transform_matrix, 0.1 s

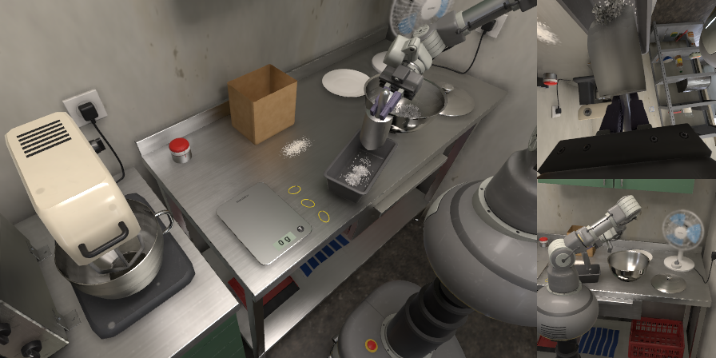R 397 -4 219, -12 85 -52, -99 -16 -3, 17. Camera 51 649 734, 51 -42 -75, -64 -77 0
matrix: 0.107 -0.987 -0.118 0.397 -0.505 -0.156 0.849 -0.004 -0.856 -0.031 -0.515 0.219; gripper: 0.017

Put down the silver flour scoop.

matrix: 0.049 -0.988 -0.145 0.407 -0.341 -0.153 0.928 -0.031 -0.939 0.004 -0.344 0.212; gripper: 0.000
